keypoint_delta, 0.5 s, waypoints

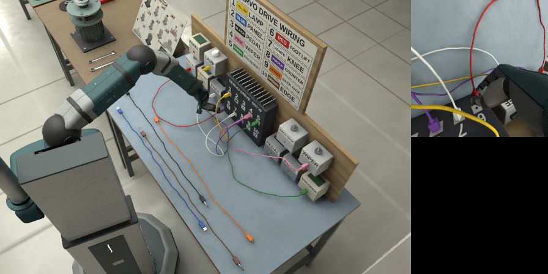R 62 1291 1109, 82 58 1, -49 69 53, 3, tips 15 34 125, 15 60 126, 7 45 63. Base. Camera 2158, 0 80 59, 100 0 0

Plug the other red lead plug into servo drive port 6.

R505500503498503503502497498t502510497i501491497m500500501 B500500500
